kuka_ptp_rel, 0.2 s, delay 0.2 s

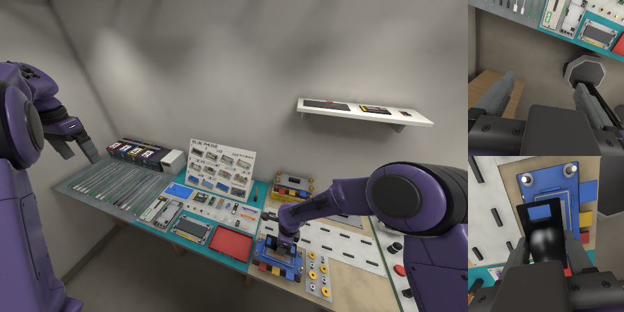R joints 125 -7 17 102 -16 -29 143, 460 -109 92, 0 0 -100, -99 14 0, 55. L joints 154 6 -53 78 48 -98 -24, 416 569 468, 0 0 -100, 0 -100 0, 94. Torso joints 788. Base. Camera 135 18 764, 78 17 -60, 21 -98 0

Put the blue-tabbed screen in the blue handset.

R: PTP_REL {A1 -1.07, A2 -1.62, A3 -0.48, A4 0.84, A5 -0.44, A6 2.76, A7 0.20}
R: GRIP(52.5)
L: PTP_REL {A1 -0.01, A2 0.05, A3 -0.01, A4 -0.04, A5 0.00, A6 -0.01, A7 -0.01}
